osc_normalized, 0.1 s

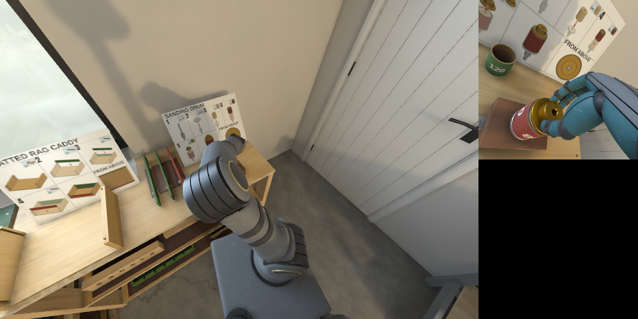R 499 10 143, -1 1 -100, 97 -25 -2, 25, tips 13 19 104, 20 57 105, 5 57 105. Base. Camera 12 136 726, 61 -20 -77, -32 -95 0

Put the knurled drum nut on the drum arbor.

[-0.001, -0.003, 0.000, 0.000, 0.000, 0.000, 0.76, 0.000, 0.000, 0.000, 0.000, 0.000, 0.000, 0.000, 0.000, 0.000, 0.000, 0.000, 0.000]
